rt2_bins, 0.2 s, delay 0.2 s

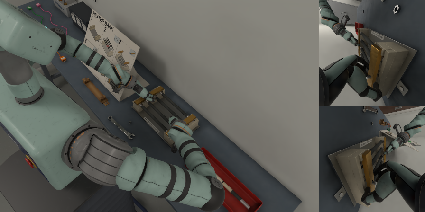R 454 -140 52, 63 -10 -77, 15 99 0, 23, tips 13 15 91, 13 64 92, 5 37 61. L 489 84 50, 64 -6 -77, 10 100 0, 26, tips 12 -12 90, 13 -66 92, 5 -37 60. Base. Camera -108 -540 1011, 46 44 -77, 68 -74 -1

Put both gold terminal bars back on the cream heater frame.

0 128 128 128 128 128 128 182 128 128 128 128 128 128 128 128 128 128 128 128 128 128 128 183 129 126 128 128 128 128 128 128 128 128 128 128
